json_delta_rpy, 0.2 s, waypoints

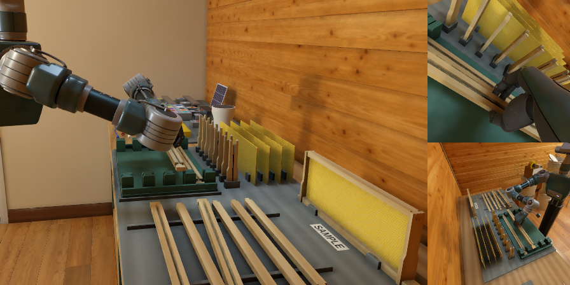R 505 0 958, -1 -2 -100, 97 -26 -1, 21, tips 15 28 125, 24 64 126, 6 64 125, -10 43 56, -22 42 51. Base. Camera -34 -1239 1323, 48 84 -25, 87 -49 3

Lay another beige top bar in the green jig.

{"arm": {"position": {"x": -0.7, "y": 0.4, "z": -8.4}, "grip": 0.06, "thumb": {"thumb_x": 1.0, "thumb_y": 14.1, "thumb_z": -4.0}, "index": {"index_x": -1.7, "index_y": -7.7, "index_z": -2.0}, "middle": {"middle_x": 0.4, "middle_y": -7.9, "middle_z": -2.9}, "ring": {"ring_x": -0.5, "ring_y": -0.5, "ring_z": 0.5}, "little": {"little_x": 0.5, "little_y": -0.2, "little_z": 0.5}}, "base": {"forward": -0.1, "left": 0.0, "turn_left": 0.0}}
